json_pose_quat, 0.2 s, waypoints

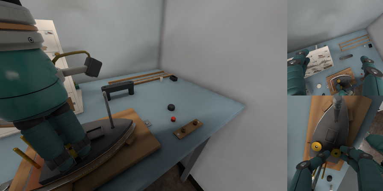R 305 98 69, -1 0 -100, -73 -69 0, 24, tips 0 -21 145, 12 20 147, -12 20 147. L 539 182 403, 50 -6 -86, -1 -100 6, 126, tips 0 75 145, 12 -74 147, -12 -74 147. Base. Head -8 32. Camera 196 -13 224, 84 -12 -53, -14 -99 0
{"right": {"position": [0.305, 0.098, 0.069], "rotation": [0.001, -0.918, 0.396, 0.004], "gripper": 0.024, "thumb": [0.000, -0.021, 0.145], "index": [0.012, 0.020, 0.147], "middle": [-0.012, 0.020, 0.147]}, "left": {"position": [0.539, 0.182, 0.403], "rotation": [0.030, 0.965, 0.002, 0.261], "gripper": 0.126, "thumb": [0.000, 0.075, 0.145], "index": [0.012, -0.074, 0.147], "middle": [-0.012, -0.074, 0.147]}, "base": [0.000, 0.000, 0.000], "head": [-0.140, 0.558]}

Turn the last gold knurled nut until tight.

{"right": {"rotation": [0.001, -0.899, 0.438, 0.004], "gripper": 0.003, "thumb": [0.000, -0.016, 0.145], "index": [0.012, 0.017, 0.147], "middle": [-0.012, 0.015, 0.147]}, "left": {"rotation": [0.037, 0.965, 0.000, 0.258]}, "head": [-0.141, 0.556]}
